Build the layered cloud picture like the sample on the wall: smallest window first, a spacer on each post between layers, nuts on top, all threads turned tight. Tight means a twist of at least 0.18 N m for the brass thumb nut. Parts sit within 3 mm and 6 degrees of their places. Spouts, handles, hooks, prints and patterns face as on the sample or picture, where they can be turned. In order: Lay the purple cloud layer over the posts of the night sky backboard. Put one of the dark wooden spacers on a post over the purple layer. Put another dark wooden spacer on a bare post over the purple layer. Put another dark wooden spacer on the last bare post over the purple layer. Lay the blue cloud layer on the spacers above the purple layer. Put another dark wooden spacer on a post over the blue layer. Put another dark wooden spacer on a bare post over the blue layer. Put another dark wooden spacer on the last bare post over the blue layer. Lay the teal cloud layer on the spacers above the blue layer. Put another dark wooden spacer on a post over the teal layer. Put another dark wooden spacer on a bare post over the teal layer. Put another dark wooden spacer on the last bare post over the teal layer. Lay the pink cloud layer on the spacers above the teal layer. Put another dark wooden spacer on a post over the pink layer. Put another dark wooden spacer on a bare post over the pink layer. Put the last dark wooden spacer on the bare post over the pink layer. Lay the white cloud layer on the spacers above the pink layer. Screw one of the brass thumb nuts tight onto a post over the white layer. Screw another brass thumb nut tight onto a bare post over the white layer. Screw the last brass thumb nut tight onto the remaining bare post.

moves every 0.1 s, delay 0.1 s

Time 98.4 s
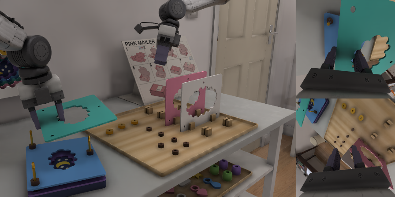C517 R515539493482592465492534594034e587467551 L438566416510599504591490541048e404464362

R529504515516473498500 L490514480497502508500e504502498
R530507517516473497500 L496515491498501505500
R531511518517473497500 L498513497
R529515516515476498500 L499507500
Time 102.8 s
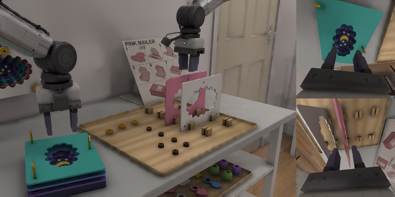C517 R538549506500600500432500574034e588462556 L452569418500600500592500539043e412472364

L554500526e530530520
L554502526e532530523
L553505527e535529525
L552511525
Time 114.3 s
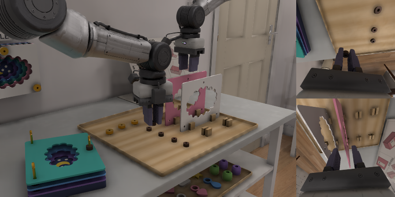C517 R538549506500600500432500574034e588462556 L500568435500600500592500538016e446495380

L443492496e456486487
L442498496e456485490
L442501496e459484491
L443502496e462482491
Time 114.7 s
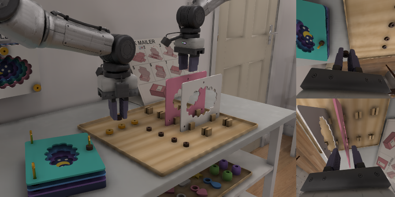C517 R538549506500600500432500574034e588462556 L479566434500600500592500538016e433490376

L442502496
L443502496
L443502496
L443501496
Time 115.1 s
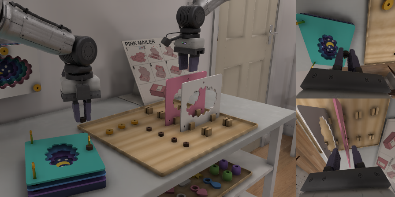C517 R538549506500600500432500574034e588462556 L455567432500600500592500538016e418482373

L443501496
L447502496e473480498
L452502497
L464501498
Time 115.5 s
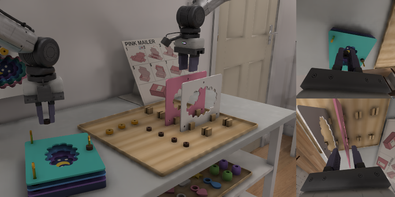C517 R538549506500600500432500574034e588462556 L430568430500600500592500538016e404472371

L477500498
L489500499
L496500500
hold
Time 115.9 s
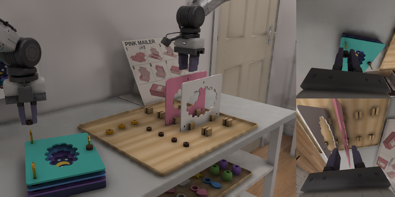C517 R538549506500600500432500574034e588462556 L424568429500600500592500538016e402470370

hold
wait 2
L500502500
L500505501
L500506501
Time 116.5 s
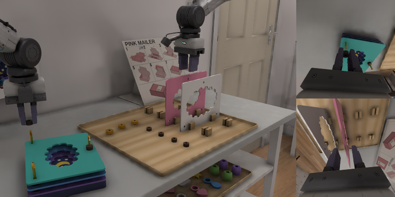C517 R538549506500600500432500574034e588462556 L424568429500600500592500538016e402470370

L501505500
L500505500
L500506500
L500506500
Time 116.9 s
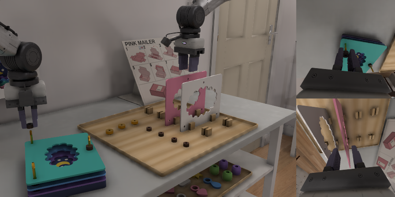C517 R538549506500600500432500574034e588462556 L424571430500600500592500538016e402471371

L500505500
L500505500
L500505500
hold
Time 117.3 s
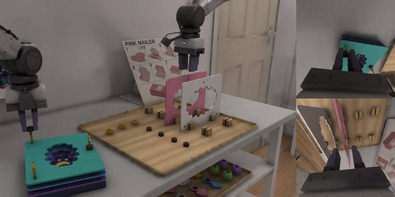C517 R538549506500600500432500574034e588462556 L424573430500600500592500538016e403472372

hold
L500500500
hold
L500501500
L500506500
L500512500
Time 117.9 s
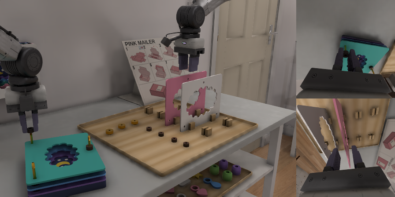C517 R538549506500600500432500574034e588462556 L424574430500600500592500538016e403473372

L501518500
L500519500500500500510
L500514500500500500509
L499507500
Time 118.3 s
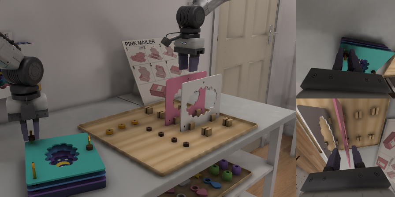C517 R538549506500600500432500574034e588462556 L424580429500600500592500538016e405476375

hold
L500500500
hold
hold
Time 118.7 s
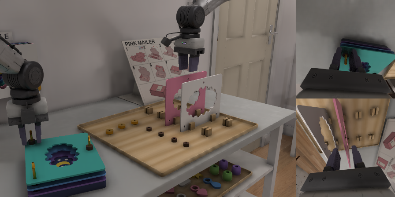C517 R538549506500600500432500574034e588462556 L424582429500600500592500538025e406477376

hold
hold
L500492500
L500483500500500500507
L503471502
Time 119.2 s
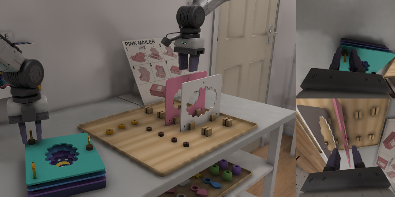C517 R538549506500600500432500574034e588462556 L424580430500600500592500538025e405477375

L511465505e493488491
L528474512e501500499
L543490518
L554501522
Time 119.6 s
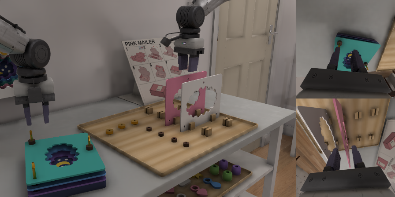C517 R538549506500600500432500574034e588462556 L434569434500600500592500538032e406476374

L554506522
L551509522
L551511522
L551512522e531526525
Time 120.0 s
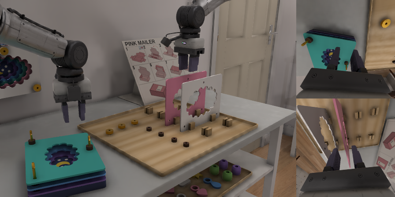C517 R538549506500600500432500574034e588462556 L453571442500600500592500538032e415485379

L551512521e532524526
L550512522e535521526
L551512521e538519526
L551512521e539517527
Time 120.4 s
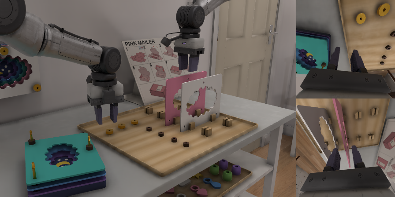C517 R538549506500600500432500574034e588462556 L474577452500600500592500538032e429495390

L550512521e540515527
L551512522e542512529
L550512522e542509530
L547511520e540505528
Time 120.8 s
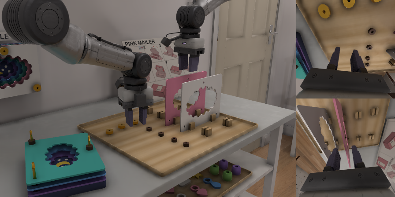C517 R538549506500600500432500574034e588462556 L496582461500600500592500538032e446501402

L542510517e537503526
L533507513e528501521
L521505509
L509502504
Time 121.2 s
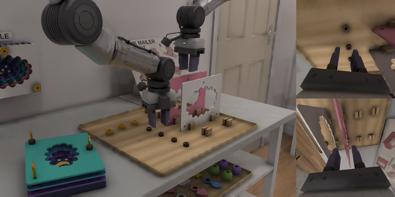C517 R538549506500600500432500574034e588462556 L511586468500600500592500538032e461503413

hold
hold
hold
R500507500 L500506500
R500515500 L500511500
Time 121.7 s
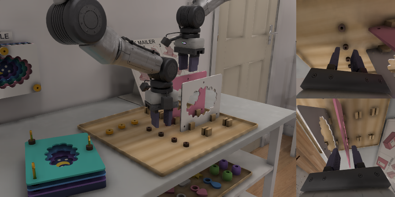C517 R538549506500600500432500574034e588462556 L513586468500600500592500538032e463503415

R499521500 L499516500
R500521500500500500466 L499517500500500500468
R500516500 L500514500
R500509500 L501508500
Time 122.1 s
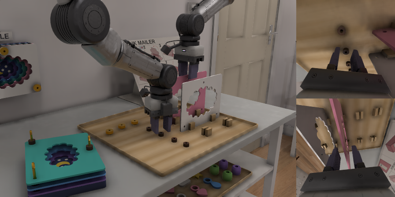C517 R538556506500600500432500574034e587465554 L512592468500600500592500538032e465503417

L500503500
R500501500
hold
hold
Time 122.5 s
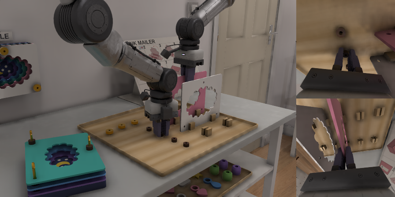C517 R538559506500600500432500574004e586466553 L513594468500600500592500538016e466503419

hold
hold
L500492500
L499483498
L493472492
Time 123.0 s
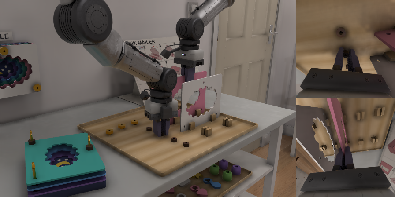C517 R538559506500600500432500574004e586466553 L513592468500600500592500538016e465503416

R500499500 L486465484e475500471
R500493500 L479461477e468498465
R499485499 L475461472
R495476496 L471466467
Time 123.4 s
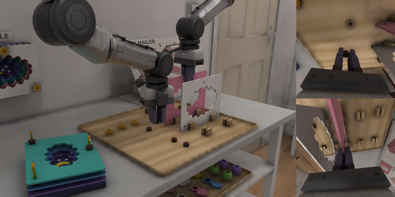C517 R538558506500600500432500574004e586466554 L508579463500600500592500538016e456503407

R489472490e499499501 L468473464
R477481479 L464482460
R465493470 L463491459e464482462
R460499463 L462497456e464480464
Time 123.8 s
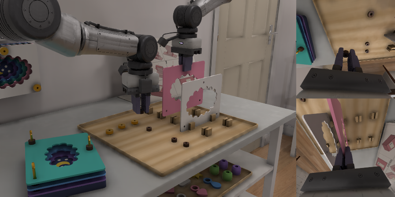C517 R533548502500600500432499574004e586466553 L495567448500600500592500538016e443498389

R459499463 L461500457e465476466
R460499464 L462501459e468474467
R460499464 L463502458e470472469
R460499464 L463502457
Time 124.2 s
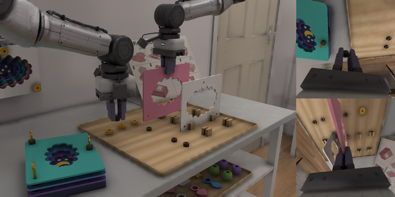C517 R517548487500600500432500574004e578482537 L479567430500600500592500538016e429488375

R460499465 L462501458
R463499467 L462501458
R467499470 L462501458
R476500478 L463502458e478467480
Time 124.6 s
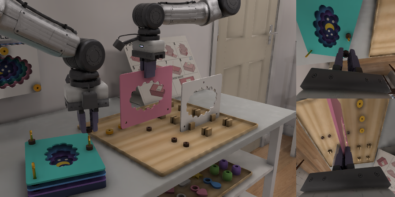C517 R500547472500600500432500574004e566493520 L464567412500600500592500538016e418475362

R484500486 L463502459e479468483
R493500494 L465501462e483470485
R498499498 L470501465
L477501473
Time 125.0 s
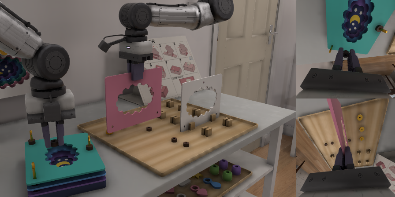C517 R493547465500600500432500574004e559496513 L449568395500600500592500538016e410462355

L484501483
L492500492
hold
hold
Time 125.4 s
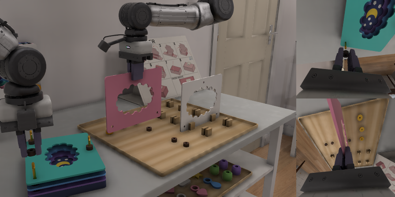C517 R493547465500600500432500574004e559496513 L441568387500600500592500538016e408456352

hold
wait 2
L501502500
L501505500
L501506500
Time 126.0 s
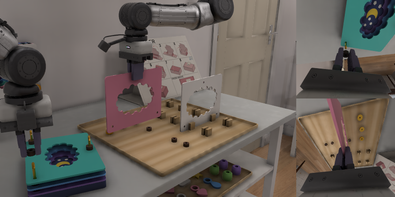C517 R493547465500600500432500574004e559496513 L441568387500600500592500538016e408456352

L500506500
L500505500
L500505500
L500505500
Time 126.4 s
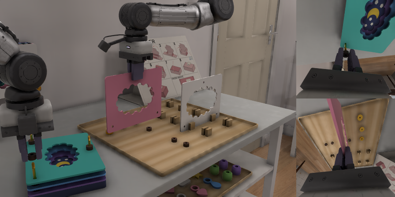C517 R493547465500600500432500574004e559496513 L442571387500600500592500538016e409458353

L500506500
L500506500
L500505500
hold
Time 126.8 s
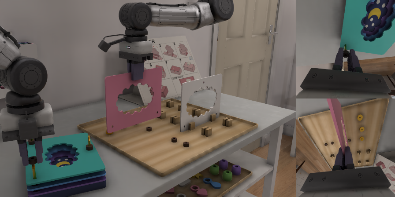C517 R493547465500600500432500574004e559496513 L442573387500600500592500538016e410460354

hold
hold
L500506500
L500513500
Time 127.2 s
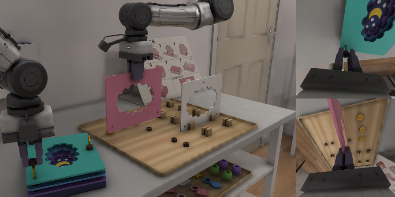C517 R493547465500600500432500574004e559496513 L442574387500600500592500538016e410460354

L501518500
L501519500500500500510
L500514500500500500509
L500507500
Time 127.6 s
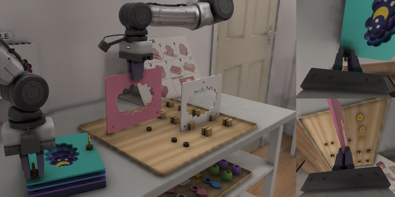C517 R493547465500600500432500574004e559496513 L442581387500600500592500538016e412465356

hold
hold
hold
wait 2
R500500501499504499500 L500493500
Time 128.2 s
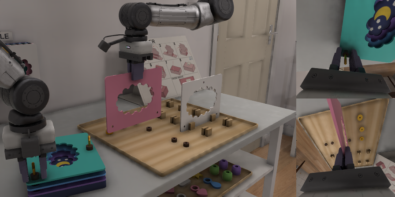C517 R493547465500600500432500574004e559496513 L442582387500600500592500538025e412466357

R499500502497508498500 L500485501500500500537
R498501502495514498500 L500477503501500499500e490485494
R497501503494519497500 L501472508501500498500
R496500505493524497500 L502473518502499496500
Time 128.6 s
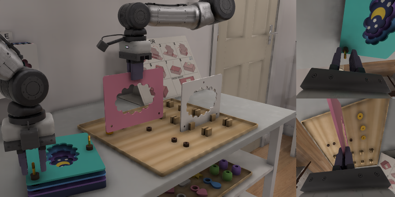C517 R493547466502600496441504581004e560495512 L442577387501600500592499538026e410462355

R495500505491526497500 L504478528503498494500
R495500506490527497500 L506485537504498492500
R495501505489527497500 L508489543505498490500
R495500505488526498500 L508492547506497489500
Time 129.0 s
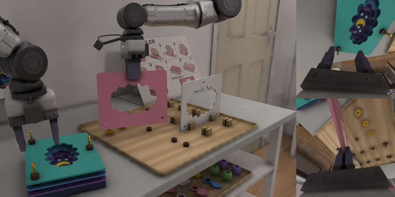C517 R491548468503598483474517595004e564493507 L443567398508600504591491540062e406458355

R495500505488526500500 L508493547506497489500e489511519
R494500505487526501500 L508492547506497490500e489512521
R494500504487525502500 L508492546505497490500
R493500505487525504500 L508492546505497489500
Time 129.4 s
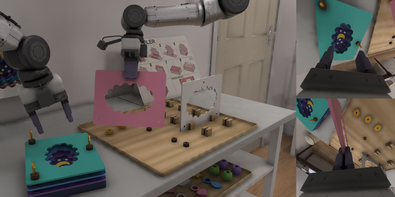C517 R488548470494594466511535593004e569490503 L446564417523596513587474542062e402463362

R493499505487525505500 L507492546505497489500
R493499506487525506500 L507492546506497489500
R492499506487525508500 L508492546506498490500
R492499506488524509500 L509494545506498490500
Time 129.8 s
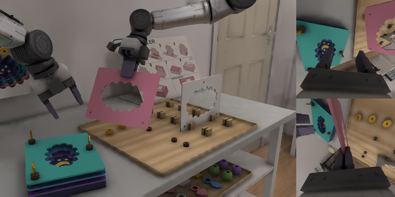C517 R485548472470583453542555572004e577484499 L450560439538589523578455543062e397470375

R492499507489524510500 L510496542505497489500
R493499507490522510500 L510500537505497490500e495512530
R494499506491520509500 L511504532505497491500
R496499505493514506500 L511508522504498493500
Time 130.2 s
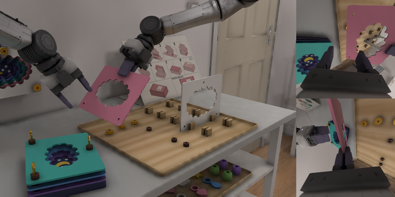C517 R482547474447571455553570548004e581481497 L453559454549582530570443542062e396474384

R497500503496509504500 L510509512503499495500
R498499501498505502500 L505506504
R500500500499502501500 L501502502
R500500500
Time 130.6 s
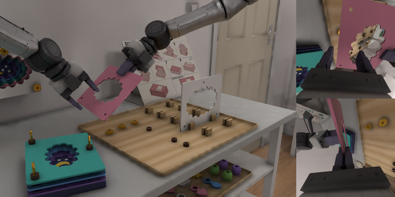C517 R481547476436565459554576535004e583479496 L457562461554577535565436541062e396477390

R500500500 L500500500
L501501500500500499496
L502505502
L505509505
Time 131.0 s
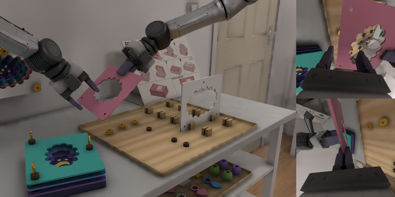C517 R481547476435564459554577534004e583479497 L457562461554576535565436541062e396477391

L508513506
L509514506
L507510504
L504506502
